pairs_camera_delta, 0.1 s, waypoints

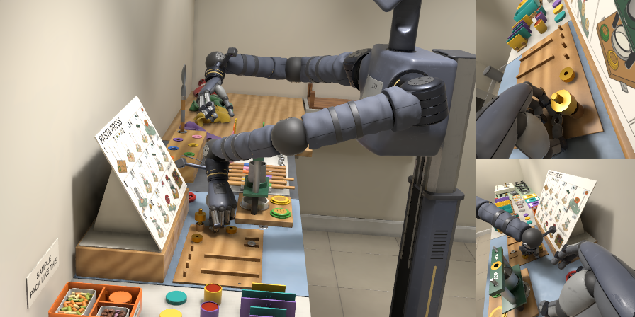R -50 -138 1903, 44 87 -21, -69 18 -70, 62, tips 14 8 124, 24 85 125, 6 85 125, -10 40 66, -22 39 60. L -66 199 1684, -6 95 31, -21 -31 93, 7, tips 18 -31 106, 18 -62 108, 6 -43 70, -9 -40 62, -21 -39 56. Base. Camera 1521, 6 -95 -31

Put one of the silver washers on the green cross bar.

R: position x=-1 y=+0 z=+0 rotation rx=+0.3 ry=+0.0 rz=+0.1 grip=+1 thumb thumb_x=+0 thumb_y=+0 thumb_z=+0 index index_x=+0 index_y=+0 index_z=+0 middle middle_x=+0 middle_y=+0 middle_z=+0 ring ring_x=+0 ring_y=+0 ring_z=+0 little little_x=+0 little_y=+0 little_z=+0 | L: position x=+3 y=-47 z=-16 rotation rx=+0.4 ry=-0.3 rz=-0.4 grip=-7 thumb thumb_x=+0 thumb_y=-3 thumb_z=-2 index index_x=+1 index_y=+4 index_z=-2 middle middle_x=+0 middle_y=+0 middle_z=-5 ring ring_x=-1 ring_y=+0 ring_z=-4 little little_x=+0 little_y=+0 little_z=-2 | base forward=+0 left=+0 turn_left=+0.0
